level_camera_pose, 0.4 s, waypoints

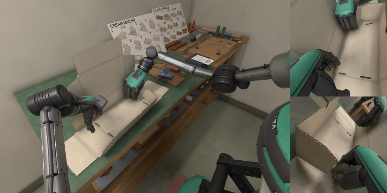R -55 459 530, -14 99 4, -64 -6 -77, 0, tips 17 41 123, 20 55 125, 4 52 126, -12 52 121, -26 50 109. L -182 398 330, 4 100 -1, -2 0 -100, 63, tips 15 -10 125, 21 -87 125, 4 -88 125, -12 -87 121, -27 -87 110. Base. Camera 477, -1 65 76, 100 1 0
R486615383486599504436494423000t500500500i500500500m500500500r500500500l500500500 L455600333504600499498500400063t500500500i500500500m500500500r500500500l500500500 B500500500

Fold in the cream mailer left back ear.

R486621383487599503436494423000t499508497i500494498m500497499l498500501 L442599323516598508547499411053t501492500i500506500m500504500r500505500l500503500
